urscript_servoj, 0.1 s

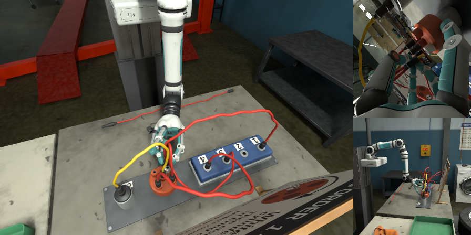R joints -2 71 106 28 -70 -91, 687 -88 146, 86 -41 -29, 43 90 1, 13, tips 0 -14 145, 89 -29 145, 8 13 145, -7 13 144, -100 -33 140. Torso joints 894. Base. Camera 930 -163 637, -61 26 -75, 36 93 2
servoj([-0.0350, 1.2309, 1.8517, 0.4857, -1.2225, -1.5905])
rq_move(233)
set_thumb([0.000, -0.014, 0.145])
set_index([0.089, -0.029, 0.145])
set_middle([0.008, 0.013, 0.145])
set_ring([-0.007, 0.013, 0.144])
set_little([-0.100, -0.033, 0.140])
set_torso([0.894])
set_base([0.000, 0.000, 0.0000])

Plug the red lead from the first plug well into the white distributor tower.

servoj([-0.0296, 1.2349, 1.8351, 0.4794, -1.1877, -1.5843])
rq_move(255)
set_thumb([0.000, 0.009, 0.129])
set_middle([-0.003, -0.004, 0.133])
set_ring([0.003, -0.004, 0.132])
set_little([-0.100, -0.033, 0.139])
